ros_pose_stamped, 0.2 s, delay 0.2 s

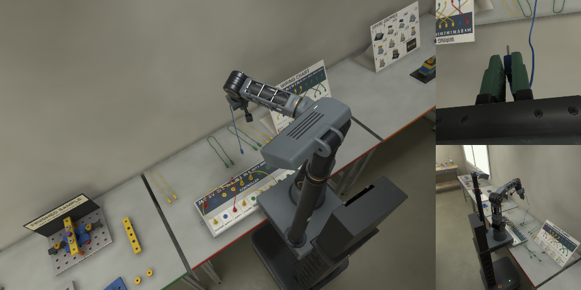R 410 91 486, 28 -26 -92, 11 96 -24, 12. Base. Camera -258 479 1287, 55 -20 -81, -51 -85 -13
pose: {position: {x: 0.4097, y: 0.0911, z: 0.4862}, orientation: {x: 0.035, y: 0.980, z: -0.128, w: 0.150}}
gripper: {position: 0.0117}
base: {forward: 0.0000, left: 0.0000, turn_left: 0.000}

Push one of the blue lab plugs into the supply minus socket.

pose: {position: {x: 0.4646, y: 0.1548, z: 0.4844}, orientation: {x: 0.066, y: 0.960, z: -0.104, w: 0.250}}
gripper: {position: 0.0000}
